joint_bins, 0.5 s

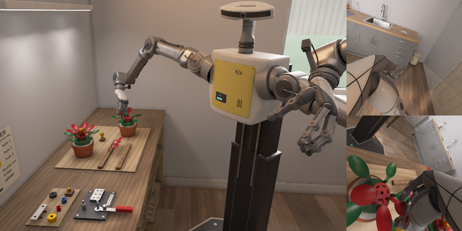R joints 31 102 -109 66 11 69 -4, 293 -748 169, 34 -7 -94, 4 100 -6, 22, tips 14 26 135, 25 79 136, 6 48 125, -12 69 132. L joints 2 75 48 130 -113 100 -72, 457 450 548, 68 -37 -63, -37 -92 13, 104, tips 9 10 133, 25 -112 135, 6 -113 135, -11 -113 131. Torso joints 827. Base. Camera 986 729 785, -56 -74 -37, -80 60 2

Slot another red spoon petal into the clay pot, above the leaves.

130 132 129 130 124 130 131 55 128 128 127 128 128 128 128 128 128 129 129 127 128 128 128 128 128 128 128 255 128 128 128 128 128 128 128 128 128 128 128 128 128 128 128 128
